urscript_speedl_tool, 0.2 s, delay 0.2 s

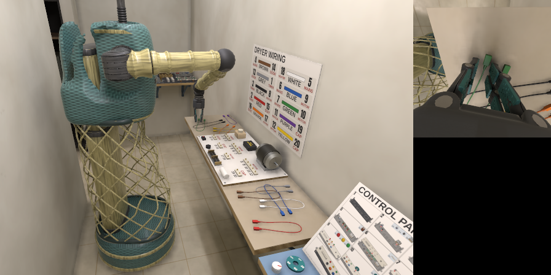R -34 719 1743, 0 100 -7, 100 0 -2, 25. Base. Camera 1589, 2 45 90, 100 -3 0

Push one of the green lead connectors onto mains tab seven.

speedl(in_tool([0.000, 0.000, 0.000, 0.00, 0.00, 0.00]), a=5)
rq_move(235)
set_base([0.000, 0.000, 0.00])
